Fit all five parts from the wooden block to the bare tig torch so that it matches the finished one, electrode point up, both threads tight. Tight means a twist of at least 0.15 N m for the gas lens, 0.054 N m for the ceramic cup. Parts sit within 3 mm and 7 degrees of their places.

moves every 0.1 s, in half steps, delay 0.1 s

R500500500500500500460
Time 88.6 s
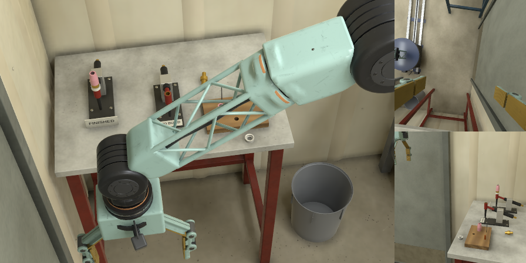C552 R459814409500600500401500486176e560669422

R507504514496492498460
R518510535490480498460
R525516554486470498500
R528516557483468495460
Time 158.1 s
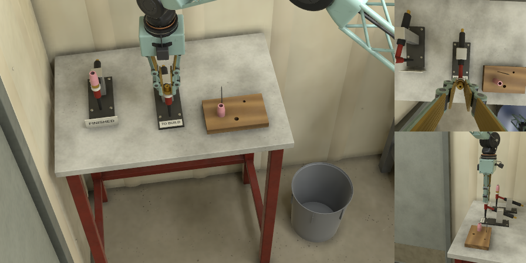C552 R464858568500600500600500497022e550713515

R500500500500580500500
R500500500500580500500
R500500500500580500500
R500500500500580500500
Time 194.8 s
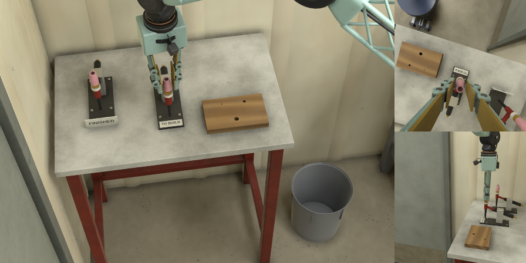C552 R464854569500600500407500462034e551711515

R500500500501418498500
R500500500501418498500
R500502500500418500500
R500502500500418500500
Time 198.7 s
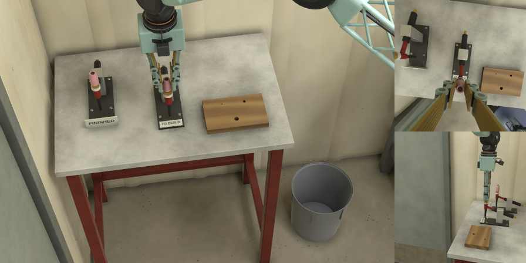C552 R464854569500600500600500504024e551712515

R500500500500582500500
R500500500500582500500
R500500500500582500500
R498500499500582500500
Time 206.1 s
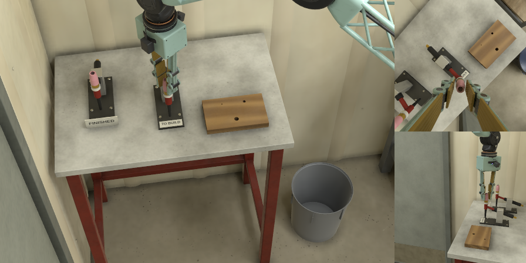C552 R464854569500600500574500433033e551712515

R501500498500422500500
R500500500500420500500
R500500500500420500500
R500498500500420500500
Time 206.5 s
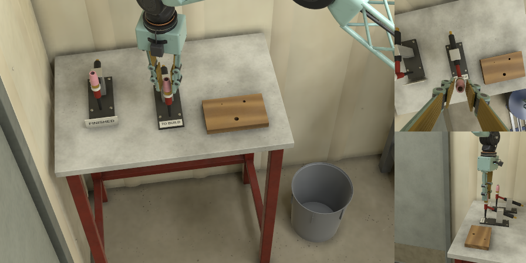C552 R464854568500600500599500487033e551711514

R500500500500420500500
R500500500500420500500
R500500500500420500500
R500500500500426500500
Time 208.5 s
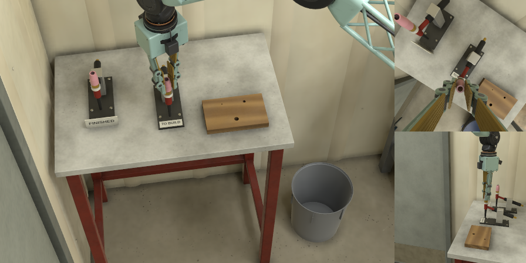C552 R464854568500600500587500548024e551711514

R500500500500580500500
R500500500500580500500
R500500500500580500500
R500500500500580500500
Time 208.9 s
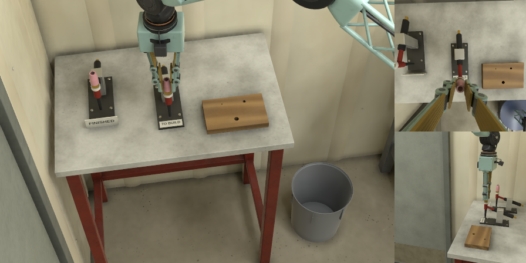C552 R464854568500600500599500490024e551711514

R500500500500578500500
R500500500500580500500
R500500500500580500500
R500500500500580500500
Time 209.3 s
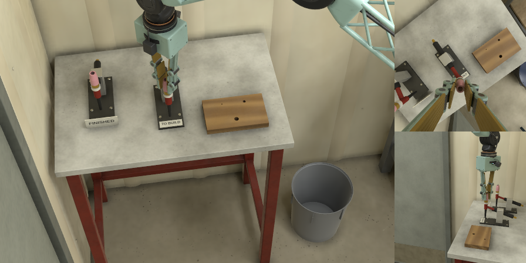C552 R464854568500600500576500435024e551712514

R500500500500580500500
R500500500500580500500
R500500500500578500500
R500500500500580500500
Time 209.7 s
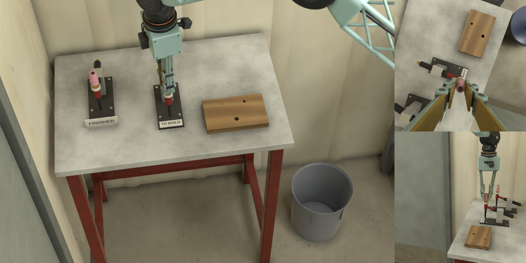C552 R464854569500600500525500403024e551712515

R500500500500580500500
R500500500500580500500
R500500500500580500500
R500500500500578500500
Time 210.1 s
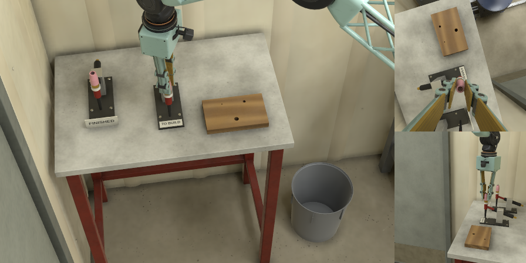C552 R464854569500600500465500406024e551712515

R500500500500580500500
R500500500500580500500
R500500500500580500500
R500500500500580500500
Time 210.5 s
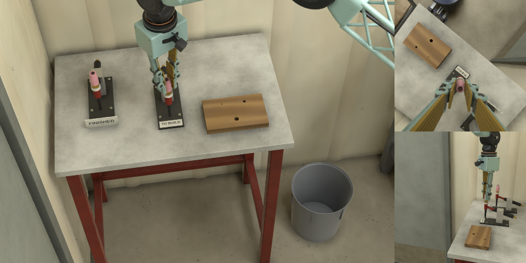C552 R464854569500600500418500443024e551712515

R500500500500580500500
R500500500500578500500
R500500500500578500500
R500500500500580500500
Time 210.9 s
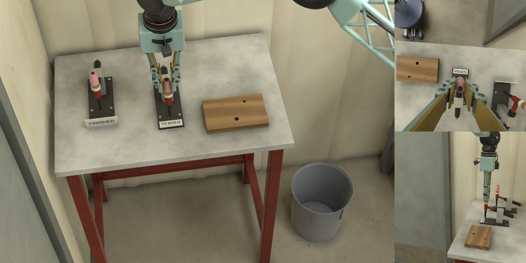C552 R464854569500600500400500499024e551712515

R500500500500580500500
R500500500500580500500
R500500500500580500500
R500500500500580500500
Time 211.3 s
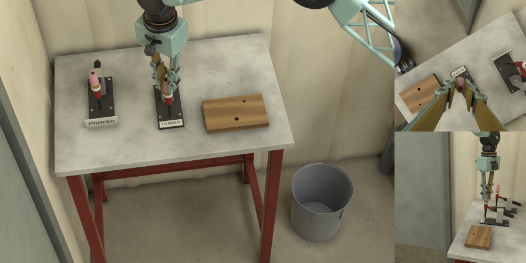C552 R464854569500600500418500557024e551712515

R500500500500580500500
R500500500500580500500
R500500500500580500500
R500500500500580500500
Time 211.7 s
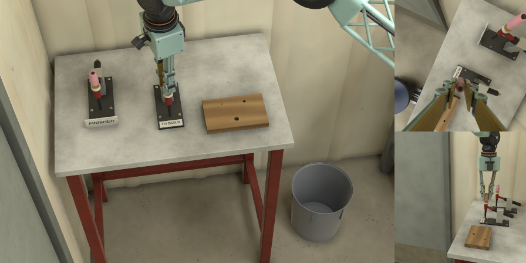C552 R464854569500600500465500594024e551711515

R500500500500580500500
R500500500500580500500
R500500500500574500500
R500500500500546500500
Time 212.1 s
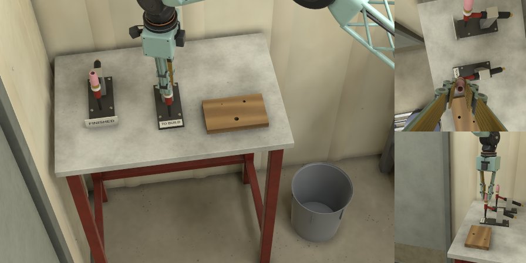C552 R464854569500600500524500597024e551711515

hold
hold
hold
R500500500500500500510
R500500500500500500509
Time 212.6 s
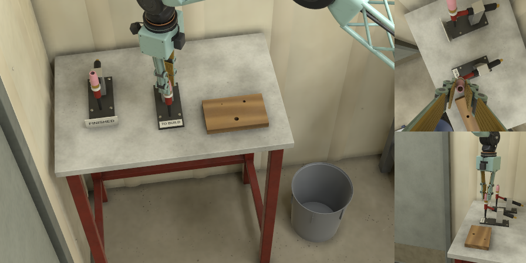C552 R464854568500600500537500593024e551711515

hold
hold
R500500500500482500500
R500500500500450500500
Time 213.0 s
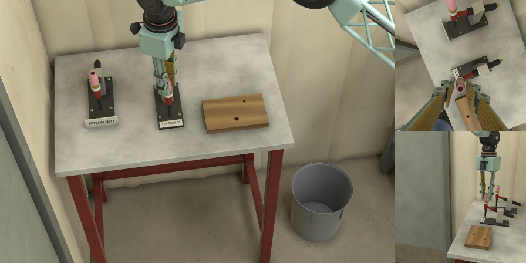C552 R464854569500600500537500593033e551711515

R500500500500428500500
R500500500500420500500
R500500500500418500500
R500500500500420500500
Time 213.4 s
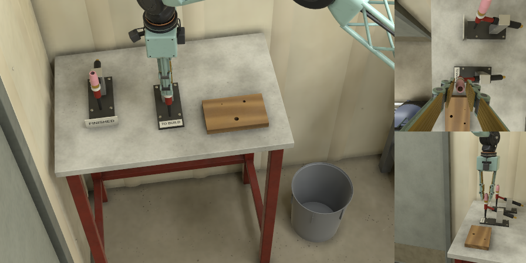C552 R464854568500600500490500600033e551711515

R500500500500420500500
R500500500500420500500
R500500500500420500500
R500500500500422500500
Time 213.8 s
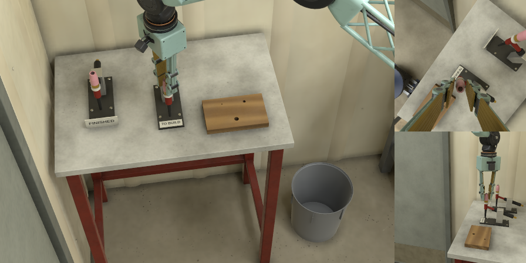C552 R464854568500600500435500576033e551711515

R500500500500420500500
R500500500500420500500
R500500500500420500500
R500500500500422500500
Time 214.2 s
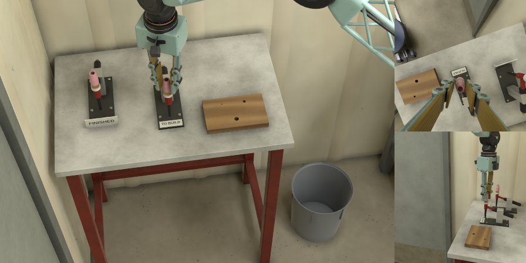C552 R464854568500600500403500525033e551711515

R500500500500420500500
R500500500501420498500
R500502500501420498500
R498502499500422500500
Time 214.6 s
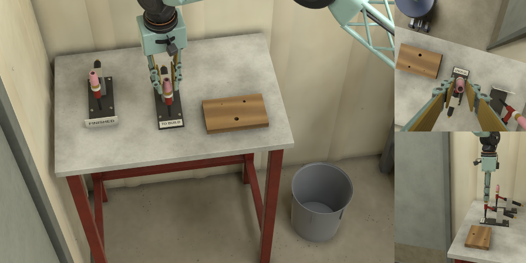C552 R464854569500600500406500465033e551712515

R500500500500420500500
R500498500500420500500
R500500500500422500500
R500500500500422500500
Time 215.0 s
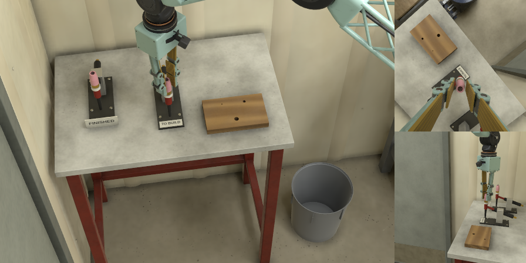C552 R464854568500600500442500418033e551712515

R500500500500420500500
R500500500500420500500
R500500500500420500500
R500500500500420500500
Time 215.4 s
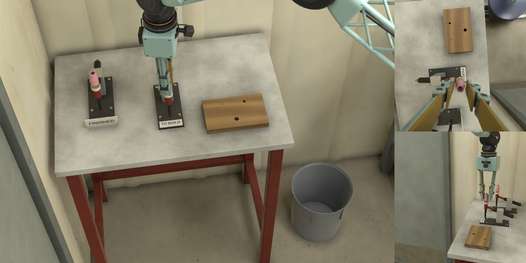C552 R464854569500600500499500400033e551712515

R500500500500420500500
R500500500500420500500
R500500500500420500500
R500500500500422500500
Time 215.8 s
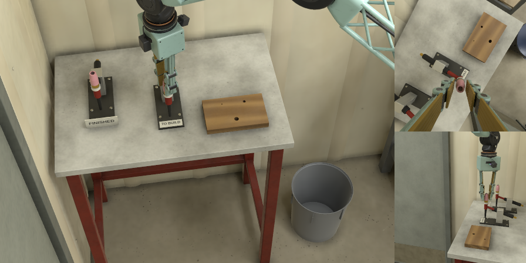C552 R464854569500600500557500418033e551712515

R500500500500422500500
R500500500500420500500
R500500500500420500500
R500500500500422500500
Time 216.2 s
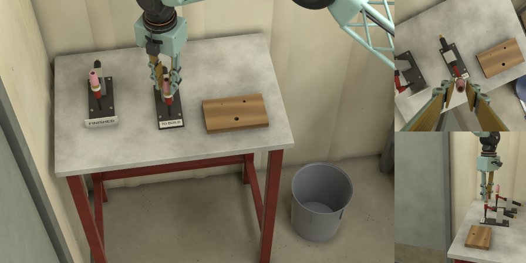C552 R464854569500600500593500464033e551712515

R500500500500420500500
R500500500500420500500
R500500500500420500500
R500500500500420500500
